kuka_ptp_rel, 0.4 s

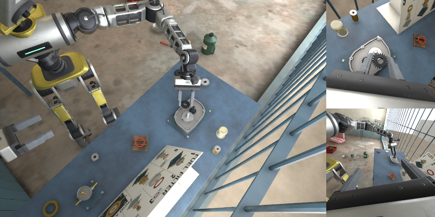R joints 53 27 -22 94 -63 88 -69, 428 -56 316, -23 94 -24, 87 31 38, 110. L joints 48 85 -55 86 -70 51 -38, 487 468 110, 53 -31 -79, -50 -87 1, 42. Torso joints 430. Base. Camera 821 162 905, -40 23 -89, 48 88 1

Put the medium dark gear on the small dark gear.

R: PTP_REL {A1 0.07, A2 -0.02, A3 -0.01, A4 -0.02, A5 0.01, A6 0.01, A7 0.06}
L: PTP_REL {A1 6.20, A2 -3.76, A3 -6.66, A4 -9.67, A5 0.76, A6 -0.24, A7 -2.57}
L: GRIP(32.1)
